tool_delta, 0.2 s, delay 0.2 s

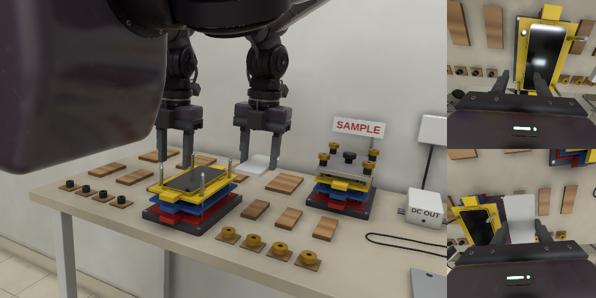R 88 228 719, 0 100 1, 89 0 -46, 55. L -93 239 736, 0 100 0, 89 0 -46, 53. Base. Camera 354, 2 28 96, 100 -6 0

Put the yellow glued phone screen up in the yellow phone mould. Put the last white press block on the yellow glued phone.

R466411481500500500490 L469410510500500500483 B500500500
